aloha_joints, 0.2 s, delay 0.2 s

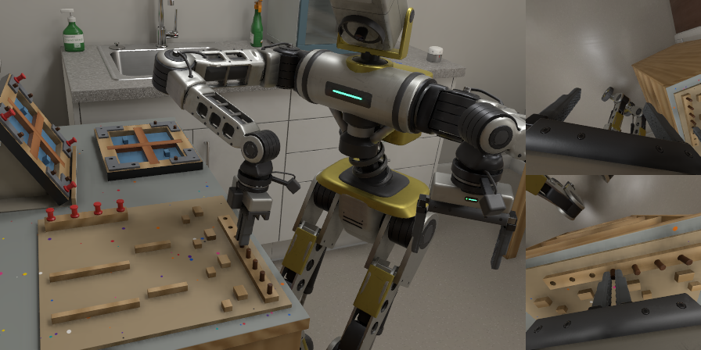R joints 94 22 -109 114 -100 77 -59, 367 -52 45, 12 -6 -99, 45 90 0, 8. L joints 110 85 -92 120 -79 105 -119, 330 370 204, 0 0 -100, 42 -91 0, 110. Torso joints 369. Base. Camera 1069 597 671, -68 -58 -45, -67 74 6
[1.923, 1.483, -1.613, 2.088, -1.387, 1.824, -2.076, 1.00, 1.646, 0.378, -1.894, 1.993, -1.752, 1.343, -1.035, 0.08, 0.369, 0.000, 0.000, 0.000]

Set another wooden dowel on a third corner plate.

[1.893, 1.483, -1.583, 2.090, -1.389, 1.826, -2.074, 1.00, 1.724, 0.421, -1.860, 2.037, -1.667, 1.376, -1.043, 0.00, 0.369, 0.000, 0.000, 0.000]
